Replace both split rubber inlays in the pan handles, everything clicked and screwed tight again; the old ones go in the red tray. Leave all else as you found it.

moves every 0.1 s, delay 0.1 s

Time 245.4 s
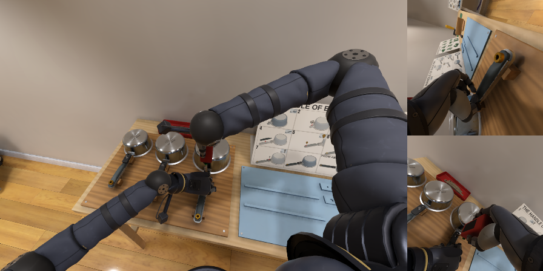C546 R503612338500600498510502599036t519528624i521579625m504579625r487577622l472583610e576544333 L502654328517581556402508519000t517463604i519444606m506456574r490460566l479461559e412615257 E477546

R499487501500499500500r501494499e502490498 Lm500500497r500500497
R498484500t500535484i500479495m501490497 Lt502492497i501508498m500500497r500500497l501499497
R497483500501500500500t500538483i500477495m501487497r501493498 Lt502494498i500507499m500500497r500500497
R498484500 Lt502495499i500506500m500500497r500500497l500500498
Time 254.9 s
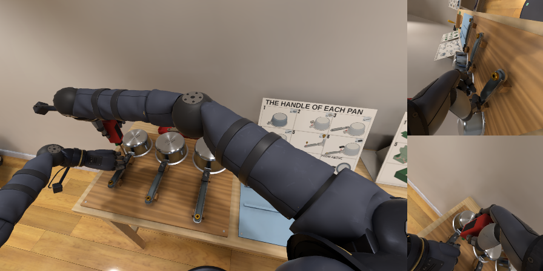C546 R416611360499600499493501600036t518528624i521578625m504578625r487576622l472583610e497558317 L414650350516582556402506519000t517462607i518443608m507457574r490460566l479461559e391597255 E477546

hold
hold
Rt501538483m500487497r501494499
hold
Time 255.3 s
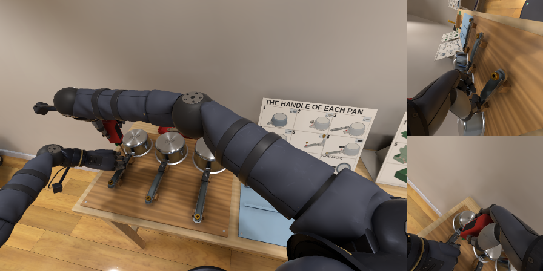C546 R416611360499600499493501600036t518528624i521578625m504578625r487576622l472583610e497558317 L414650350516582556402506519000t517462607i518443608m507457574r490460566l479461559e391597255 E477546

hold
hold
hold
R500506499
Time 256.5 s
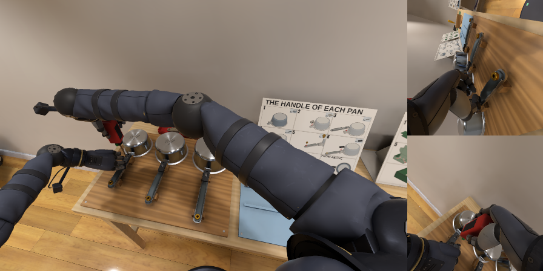C546 R416612360499600499493501600035t518528624i521578625m504578625r487575622l472583610e497558317 L414650350516582556402506519000t517462607i518443608m507457574r490460566l479461559e391597255 E477546

hold
hold
hold
hold
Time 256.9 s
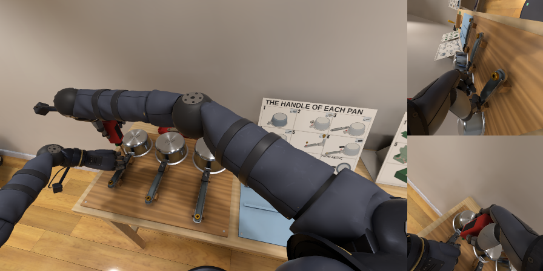C546 R416612360499600499493501600035t519528624i521578625m504578625r487575622l472583610e497558317 L414650350516582556402506519000t517462607i518443608m507457574r490460566l479461559e391597255 E477546

hold
hold
hold
hold
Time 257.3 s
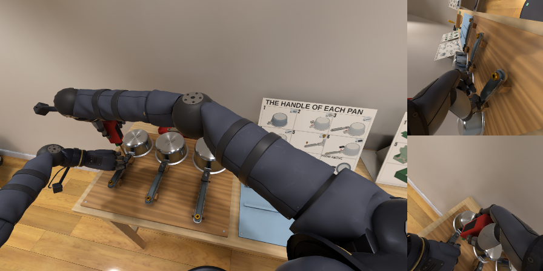C546 R415612360499600499492501600036t517527624i521578625m504578625r487576622l472583610e497558317 L414650350516582556402506519000t517462607i518443608m507457574r490460566l479461559e391597255 E477546

Rt506538483i499478495r501494499
hold
Rt513539482i498481495m499486496r501493499
R502506500t517540482r500493499
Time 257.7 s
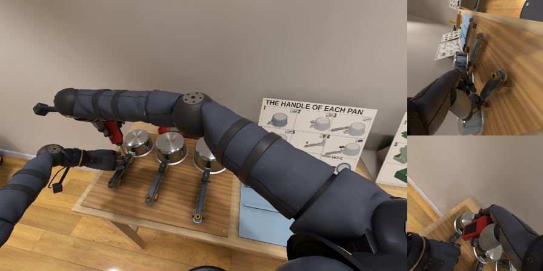C546 R415612360499600499491501600036t507526624i522574625m505579625r488580622l472583610e497558318 L414650350516582556402506519000t517462607i518443608m507457574r490460566l479461559e391597255 E477546

Rt520541482i498483496
Rt522541481
R502506501
Rt523541481
hold
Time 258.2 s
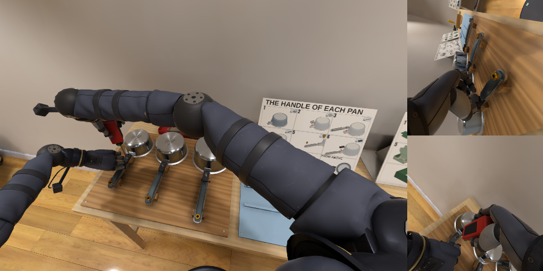C546 R415612360499600499490501599036t508526624i523574625m505579625r488581622l472583610e498558318 L414650350516582556402506519000t517462607i518443608m507457574r490460566l479461559e391597255 E477546

hold
R502505500499497500500 L501507500
R502503500499491500500 L502513500
R503502500499488500500 L503516501
R502501500499488500500 L502513502
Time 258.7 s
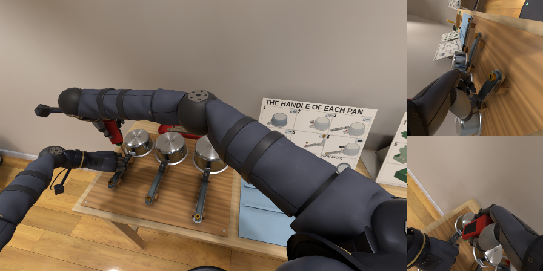C546 R415612360499600499481501598036t511526624i523575625m505579625r487579622l472583610e501558320 L415653349516582555402507519000t517462607i518443608m507457574r490460566l479461559e392598255 E477546

R502500500499487500500i497480495m498486497r500494499 L501511501
R501499500500488500500 L501510500t501503502i500501500
R500496501500492500500t513539481i498477495 Lt502500500i501504498m500499499r500500499l500500499
R499492501499497500500 Lm500499498r500499498l500499498
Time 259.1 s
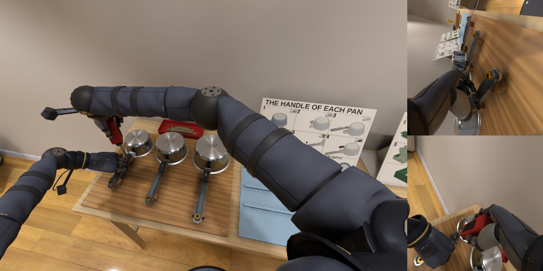C546 R416612360499600498461501592036t519527624i521578625m503578625r487576622l472583610e506559325 L415654350516581556402507519000t516461604i518443607m507457574r490460566l479461559e393599257 E477546

R499489501499499500500 Lt502499501m500500497r500500497
R499486500 Lr500499498l500499498
R499485500500500501500t499537483m501487497r501495499 Lm500500498r500500498
R499484500
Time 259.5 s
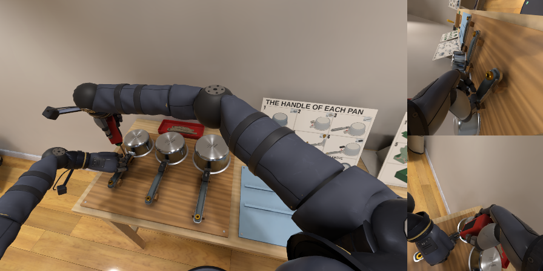C546 R417611359500600497456503590036t521528624i521579626m503578625r487575622l472583610e508558325 L415654350517581556402507519000t516462602i519443606m507457571r490460563l478460557e393599256 E477546

hold
hold
R500502501500501499500 L500509499
hold
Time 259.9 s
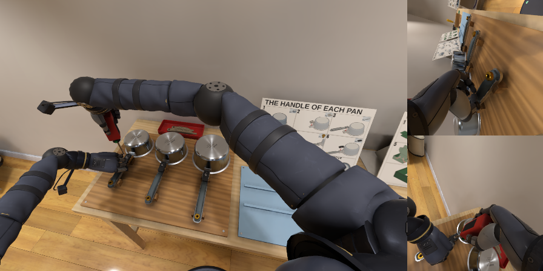C546 R416607360499600498456502590035t519528624i521579626m503578626r486575622l472583610e507557326 L415654351516581556402506519000t516461603i519444606m507456570r490460562l478460557e393599257 E477546

hold
hold
hold
R499501501 Ll501500499
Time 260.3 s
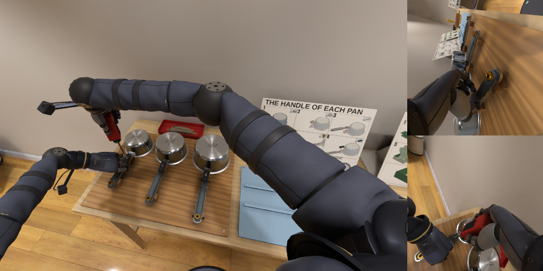C546 R416607360499600498456502590035t519528624i521579626m503578626r486575622l472583610e507557325 L415654350516581556402506519000t516461603i519444606m507456570r490460562l478460557e393599257 E477546

R499502502
R499502502
hold
R499500501
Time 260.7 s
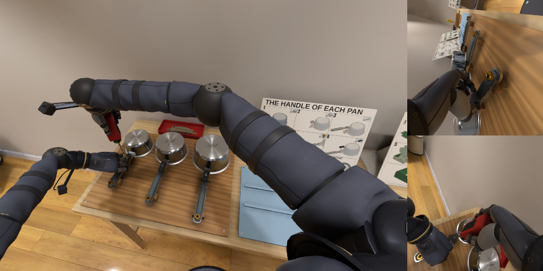C546 R416608360499600498456502590035t519528624i521579626m503578626r486575622l472583610e507557325 L415654350516581556402507519000t516461603i519444606m507456570r490460562l479460556e393599256 E477546

hold
R500499501 L500508499t502500502
R510498501500502500500e510494507 L499500498t502504508i499498505l500500501
R523496500500504500500 L499490496t501517517i497482516m500500502r500500502l500500502
R538493500500507500500 L496478494t496530519i496467518m500501503
R549491498500509500500 L491469491t498534515m499500504r500500502l500500502
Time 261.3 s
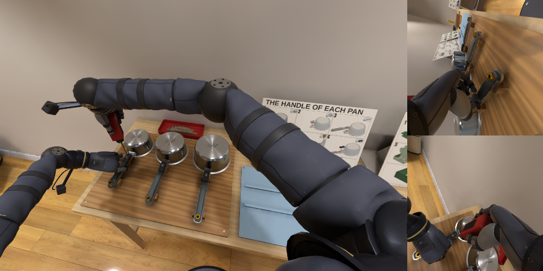C546 R421607360499600498459502591035t519528624i521579626m503578626r486575622l472583610e512555327 L415652349516582555402507519001t517464610i518440614m507456570r490460562l479460557e393599255 E477546

R554490497500510500500e545490517 L480468482t500524506i499481503r500500502
R555490496499510499500 L469474472t501511501r500500502e475487473
R555490497499510499500 L463478467m500500501l500501501
R554490497500510499500 L464478468
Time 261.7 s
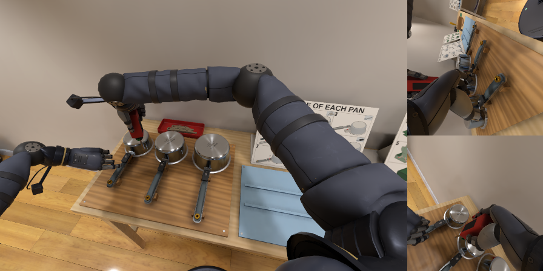C546 R439603359499600499470501595035t519528624i521579626m503578626r486575622l472583610e531550334 L409640344516582555402506519049t515497625i515410625m506456574r490460565l478460558e383594246 E477546

R555494497500510499500 L473485474
R555493498499510500500 L480488482
R556493498499510500500 L489494490l501500500
R556494498499510499500
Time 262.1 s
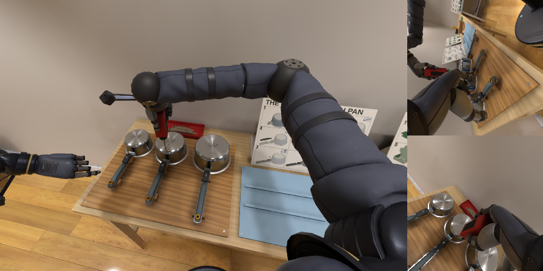C546 R465601358499600499486501599035t519528624i521579626m503578626r486575622l472583610e551550337 L395633331516581556402506519051t515499624i515408625m506457575r490460566l478461559e377591236 E477546

R555495497499510499500
R555495497500510499500e545495491
R555495497500510499500
R556494498499510499500
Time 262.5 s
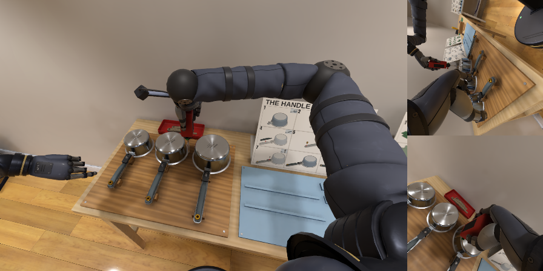C546 R489598356498600499501502600035t519528624i521579626m503578626r486575622l472583610e571549335 L394632330516582556402506519052t515499624i515408625m506457575r490460566l479461559e377590235 E477546

R555494498499510499500
R556495498500510499500
R555495497500510500500e543500476
R555494497500510500500e544499472
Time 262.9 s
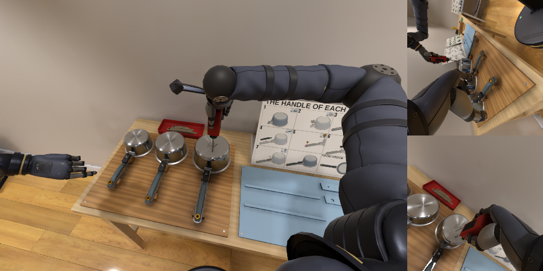C546 R512596355499600498515502599035t519528624i521579626m503578626r486575622l472583610e590549327 L394632330516582556402506519052t515499624i515408625m506457575r490460566l479461559e376590235 E477546

R555494497500510499500e541501470
R555495497499510499500e539504467
R554495498499510499500e537504465
R554495497500510499500
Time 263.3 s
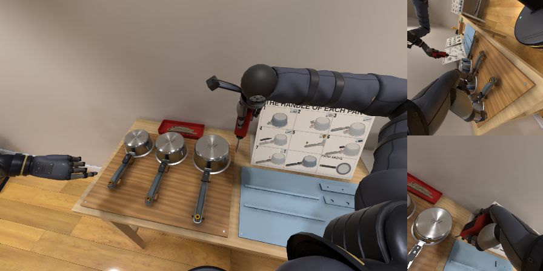C546 R536595354499600498530502595035t519528624i521579626m503578626r486575622l472583610e608551314 L394633330516582555402506519052t515499624i515408625m506457575r490460566l479461559e377590236 E477546

R554495497500510499500
R555495497500510500500
R555494497500510500500
R555494497500510499500
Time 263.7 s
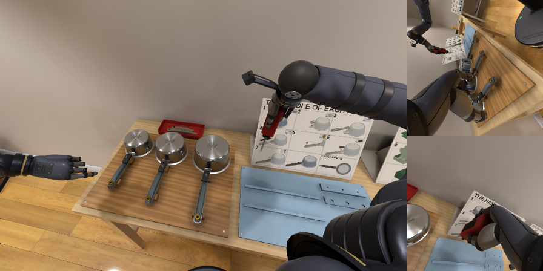C546 R559594353498600498544502590035t519528624i521579626m503578626r486575622l472583610e622554297 L394633330516582556402506519052t515499624i515408625m506457575r490460566l479461559e377590236 E477546

R554495497500510499500
R554495498500510499500e513509462
R554494498500510499500e511510466
R554494497500510500500
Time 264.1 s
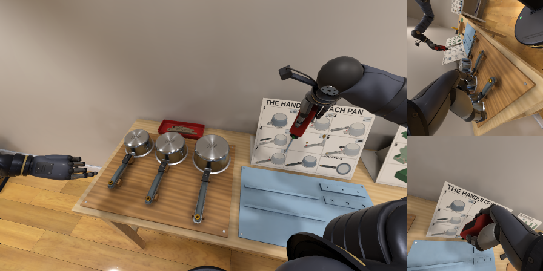C546 R583592352499600498556502582035t519528624i521579626m503578626r486575622l472583610e630557280 L394633330516582556402506519052t515499624i515408625m506457575r490460566l479461559e377590236 E477546

R554495497500510500500
R555495497500510499500
R555494497500510499500
R554494497500510499500e502506482
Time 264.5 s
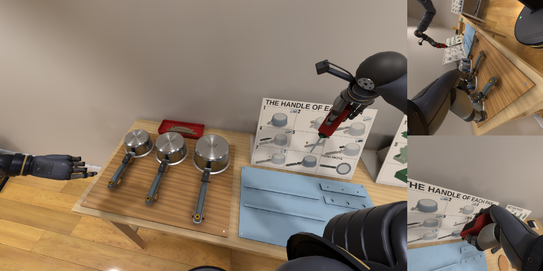C546 R606590351498600498568502573035t519528624i521579626m503578626r486575622l472583610e633559267 L394633330516582556402506519052t515499624i515408625m506457575r490460566l479461559e377590236 E477546

R554495497501510499500
R554495497501510499500
R554495497500510500500
R554494497500510500500
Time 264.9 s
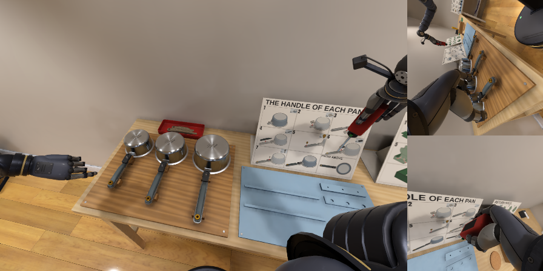C546 R630588350498600499578502563035t519528624i521579626m503578626r486575622l472583610e633561260 L394633330516582556402506519052t515499624i515408625m506457575r490460566l479461559e376590235 E477546

R554494496500510499500e500502498
R554495495500510499500e500501499
R552497490500511499500e500500498
R550499483500511499500e500501494
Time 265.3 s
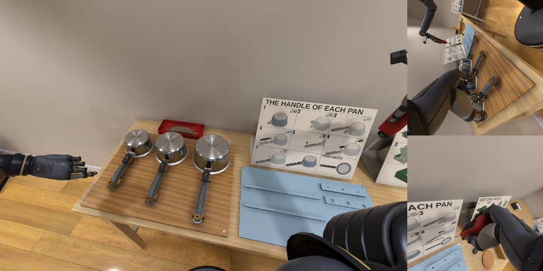C546 R653586348498600499586503550035t519528624i521579626m503578626r486575622l472583610e633561259 L394633330516582556402506519052t515499624i515408625m506457575r490460566l479461559e376590235 E477546

R547501475501511499500e500504488
R544504468501510499500
R540506464500510499500
R536507460500510499500
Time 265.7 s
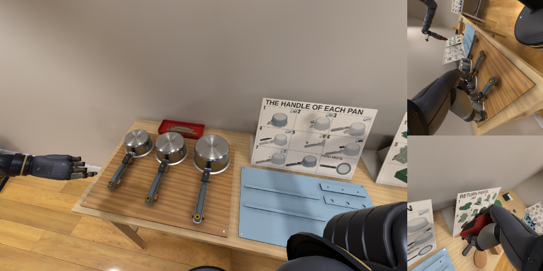C546 R674588339498600499593502536035t519528624i521579626m503578626r486575622l472583610e633562254 L393633330516582555402506519052t515499624i515408625m506457575r490460566l479461559e376590235 E477546

R534508459500510499500
R534508459500509499500
R535508459500509500500e497507483
R535508459500509500500
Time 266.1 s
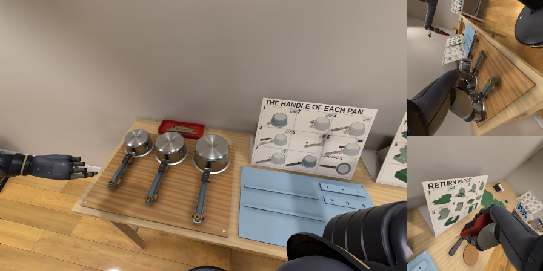C546 R689592322499600499597501522035t519528624i521579626m503578626r486575622l472583610e633563245 L394633330516582556402506519052t515499624i515408625m506457575r490460566l479461559e377590236 E477546

R534508459500510500500
R534508458500510499500
R534508458500510499500
R535508459499509499500
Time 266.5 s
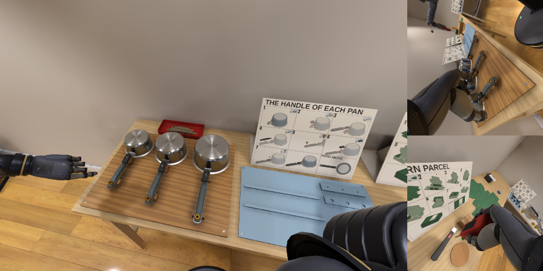C546 R704596304498600500600502508035t519528624i521579626m503578626r486575622l472583610e632565239 L393633330516582556402506519052t515499624i515408625m506457575r490460566l479461559e376590236 E477546

R535508460499509499500
R535508460500510499500
R533508460500509500500
R531507462500509500500
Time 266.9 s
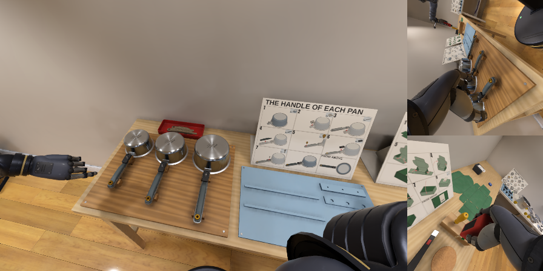C546 R719600286498600500600502494035t519528624i521579626m503578626r486575622l472583610e632564239 L393633330516582556402506519052t515499624i515408625m506457575r490460566l479461559e376590236 E477546

R523509472500507499500
R513510485
R505507495499501499500
R501502499
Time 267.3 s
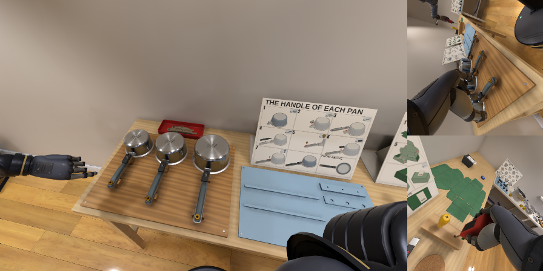C546 R729604274498600500599502485035t519528624i521579626m503578626r486575622l472583610e632563244 L393633330516582556402506519052t515499624i515408625m506457575r490460566l479461559e376590236 E477546

hold
hold
hold
R500498500
hold
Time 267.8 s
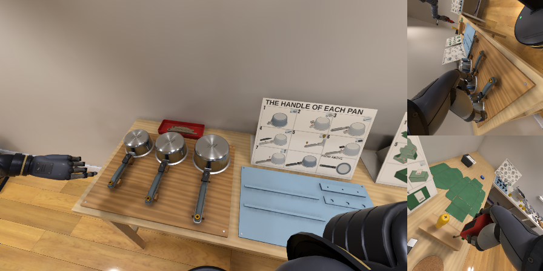C546 R730605274499600500599501485035t519528624i521579626m503578626r486575622l472583610e633564245 L394633330516582556402506519052t515499624i515408625m506457575r490460566l479461559e376590236 E477546

hold
R499498500t500537483i500476494r502495499 L498501500
hold
hold
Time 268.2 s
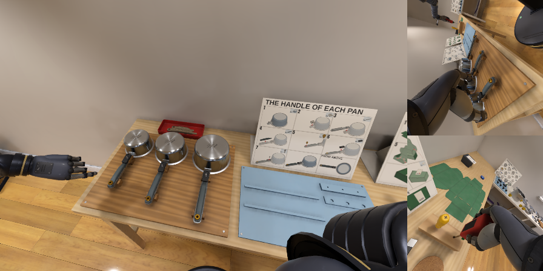C546 R730605274499600500599501485035t519528624i521579626m503578626r486575622l472583610e633563245 L393633330516582556402506519052t515499624i515408625m506457575r490460566l479461559e376590236 E477546

hold
R499504500500499500500
R499509500501498499500
R499511500
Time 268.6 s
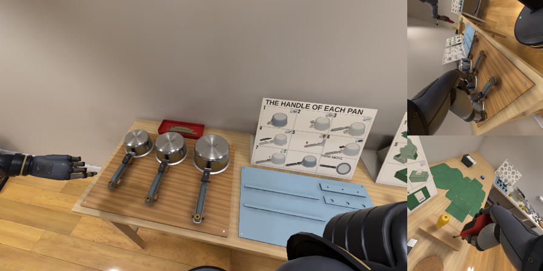C546 R730606274499600500599501485035t519528624i522579625m504578626r487575622l472583610e633564245 L393633330516582556402506519052t515499624i515408625m506457575r490460566l479461559e377590236 E477546

R499509500
R499504500
hold
hold
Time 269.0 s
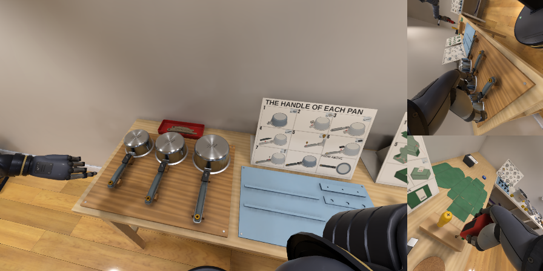C546 R730610274499600500599501486035t519528624i522579625m504578626r487575622l472583610e632567244 L393633330516582556402506519052t515499624i515408625m506457575r490460566l479461559e376590236 E477546

R500498500
R500499500
R499503500
R499511500
R500519500
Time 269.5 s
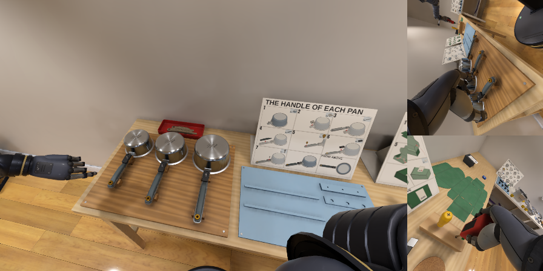C546 R730611274499600500599501486035t519528624i522579625m504578626r487575622l472583610e632567244 L393633330516582556402506519052t515499624i515408625m506457575r490460566l479461559e376590236 E477546

R500523500
R499521500
R499517500
R499510499
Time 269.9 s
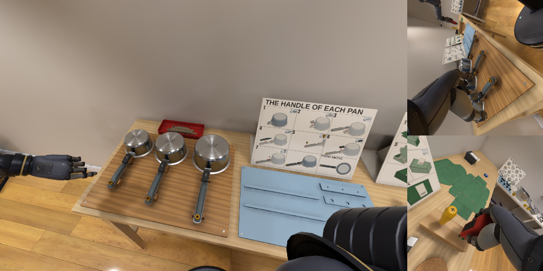C546 R730620274499600500599501486035t519528624i522579625m504578626r487575622l472583610e631571245 L393633330516582556402506519052t515499624i515408625m506457575r490460566l479461559e376590236 E477546

R499503500
hold
hold
hold
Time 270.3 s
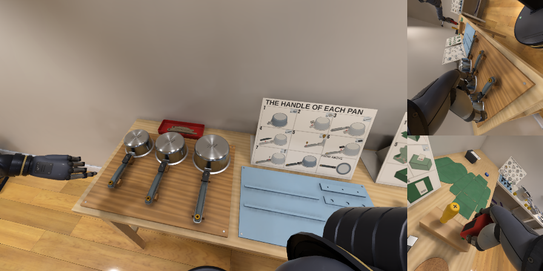C546 R730623274500600500599500486035t519528624i522579625m504578625r487575622l472583610e631573245 L393633330516582556402506519052t515499624i515408625m506457575r490460566l479461559e377590236 E477546

L500500500
R500500499t500520494i500488499m500493499r501497500
Rt501500500i500499500m500499500r500499500
Rt500499500i500502500m500502500r500502500l500502500
R500500500t500498500i500503500m500503500r500503500
Rt499498500i500504500m500504500r500505500l500504500
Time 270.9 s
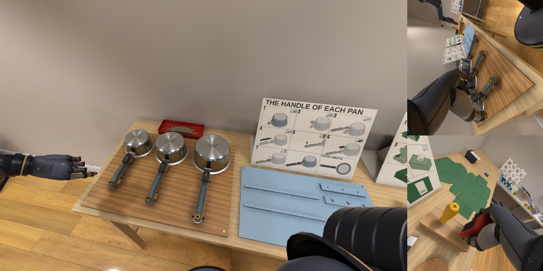C546 R730623274500600500599500486040t519525625i522581626m504580626r487576622l472584610e632573246 L393633330516582556402506519052t515499624i515408625m506457575r490460566l479461559e377590236 E477546

Rt498489500i500507500m500507500r500508500l500507499
R499493500t497479500i499514500m500514500r501515500l500513496
R499481500t497481500i499511500r501512500l500511496
R500468499i499505499m500505499r501505500l500506498
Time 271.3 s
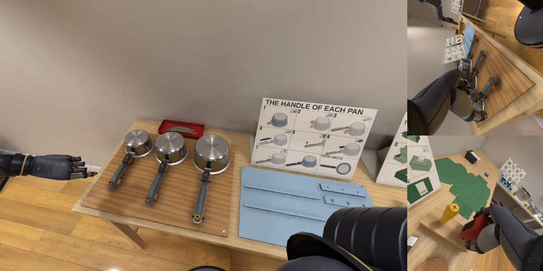C546 R730621274500600500599500486065t517511625i521592626m503591626r487589622l472595607e631572245 L393633330516582556402506519052t515499624i515408625m506457575r490460566l479461559e377590236 E477546

R500457499i500497499m500497499l500499500
R493457502i500496500r500499500l500497502
R480466505l500496502
R474480504l501496502
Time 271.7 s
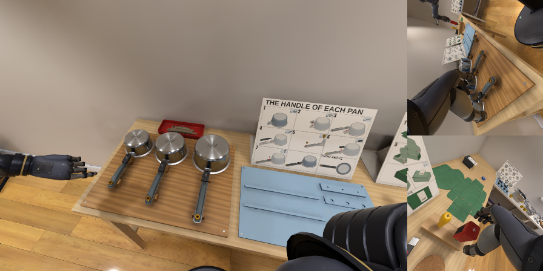C546 R728605275500600500599500486073t516503625i521591625m504591625r488591622l472596607e632566242 L393633330516582556402506519052t515499624i515408625m506457575r490460566l479461559e377590236 E477546

R475492503
R483499503500500501500
R492501502
hold
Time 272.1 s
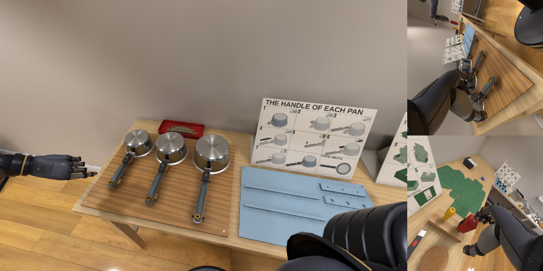C546 R719601276500600500599500486072t516503625i521591626m504590625r488591622l473592608e630566233 L393633330516582556402506519052t515499624i515408625m506457575r490460566l479461559e377590236 E477546

R500501500
hold
hold
hold
R501499500
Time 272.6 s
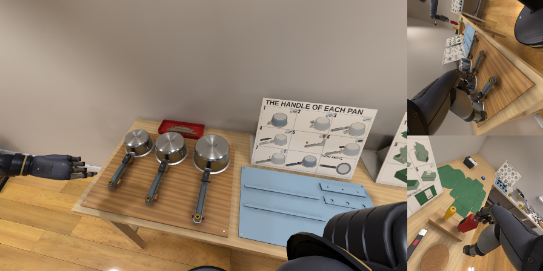C546 R719601276499600500599501486072t516503625i521591626m504590625r488591622l473592608e630567233 L393633330516582556402506519052t515499624i515408625m506457575r490460566l479461559e377590236 E477546

R501498499
hold
hold
R500500500
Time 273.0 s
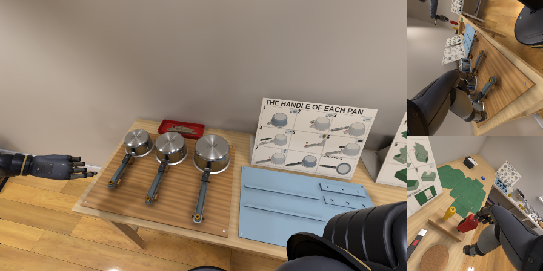C546 R719601276499600500599501486072t516503625i521591626m504590625r488591622l473592608e630566233 L393633330516582556402506519052t515499624i515408625m506457575r490460566l479461559e377590236 E477546

R498500500t499495500i500505500m500505501r500505500l500505498
R490499497t500487499i500510500m500514500r500511500l500509496
R479497493t500487499i500512499l500509496
R468495490i500508499r500509499l499507497
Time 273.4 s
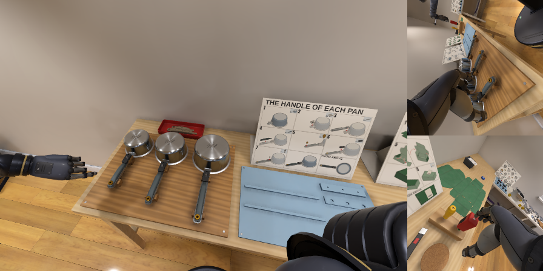C546 R716601275499600500599501486089t515495624i521599626m503599626r488599622l473599605e629567231 L393633330516582555402506519052t515499624i515408625m506457575r490460566l479461559e376590236 E477546

R461494488
R462494489r500503500
R466495491e486516479
R472496493e488539497
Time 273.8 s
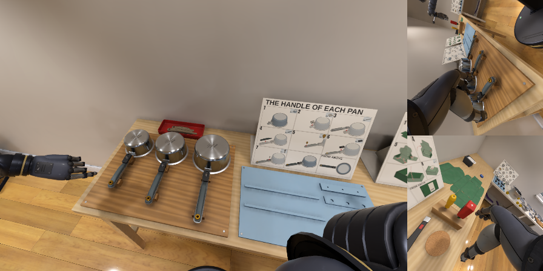C546 R701598271500600500599500486096t515489623i521604625m503604625r488605621l472603603e624570218 L393633330516582556402506519052t515499624i515408625m506457575r490460566l479461559e377590236 E477546

R478498494e490550512
R486499496e493538515
R493500498e497517508
hold
